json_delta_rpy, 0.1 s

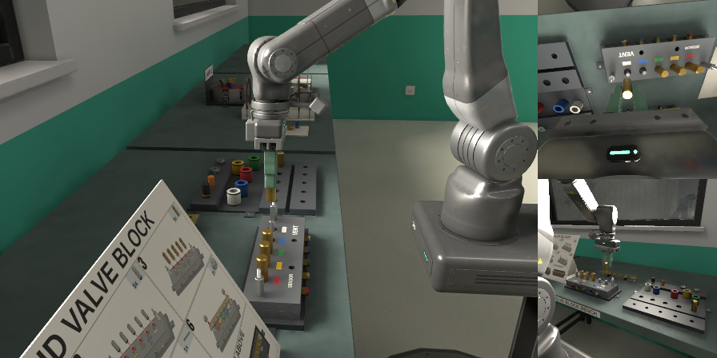R 488 96 967, 0 8 -100, 1 100 8, 17. Base. Camera 413 902 1316, 9 -91 -40, -100 -9 -1

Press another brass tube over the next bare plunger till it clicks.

{"arm": {"position": {"x": -0.5, "y": 14.0, "z": -9.4}, "rotation": {"roll": 0.1, "pitch": 0.0, "yaw": 0.0}, "grip": 0.00}}
